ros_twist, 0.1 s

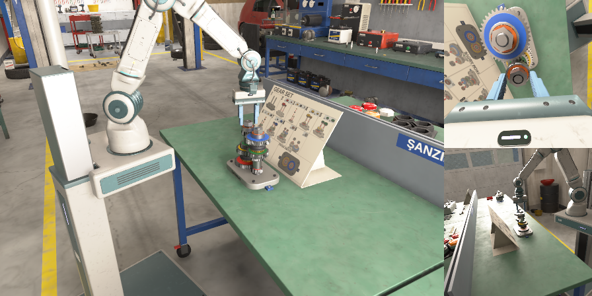R 423 -250 209, 1 0 -100, -86 51 -1, 45. Base. Camera -401 -1052 644, 59 68 -43, 75 -66 -2

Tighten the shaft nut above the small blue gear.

twist: {linear: {x: 0.000, y: 0.000, z: 0.000}, angular: {x: -0.04, y: -0.01, z: 2.01}}
gripper: {position: 0.045}
cmd_vel: {linear: {x: 0.000, y: 0.000}, angular: {z: 0.00}}
